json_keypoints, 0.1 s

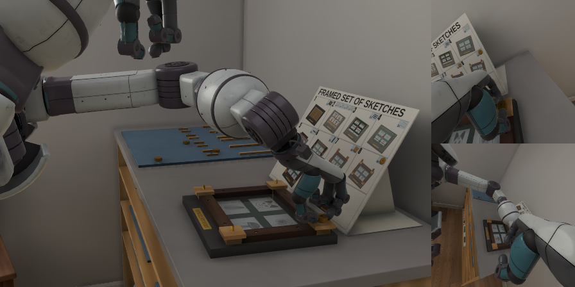R 342 -445 383, 0 0 -100, 71 71 0, 16, tips 24 32 133, 26 84 135, 8 55 93. L 714 -364 42, 2 1 -100, -99 -12 -2, 8, tips 24 -38 132, 26 -78 135, 9 -54 85. Base. Camera 167 -1110 427, 38 89 -24, 92 -39 0
{"right": {"points": [342.2, -445.1, 503.5, 329.3, -457.6, 383.5, 354.9, -431.9, 383.5], "thumb": [24.1, 32.4, 132.8], "index": [25.6, 83.5, 134.7], "middle": [8.5, 54.6, 92.8]}, "left": {"points": [711.5, -365.1, 161.8, 699.8, -366.1, 41.6, 727.8, -362.7, 42.1], "thumb": [24.2, -37.6, 132.4], "index": [26.1, -78.5, 135.2], "middle": [8.9, -54.1, 84.9]}, "base": [0.0, 0.0, 0.000]}

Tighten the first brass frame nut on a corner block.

{"right": {"points": [342.3, -444.4, 503.7, 329.3, -457.0, 383.7, 355.1, -431.3, 383.7], "thumb": [24.1, 32.2, 132.8]}, "left": {"points": [713.4, -365.0, 161.4, 705.6, -362.1, 41.3, 724.8, -367.8, 41.6], "thumb": [25.1, -43.5, 130.4], "index": [27.4, -70.4, 132.4], "middle": [8.9, -54.2, 82.0]}, "base": [-0.1, -0.1, 0.000]}
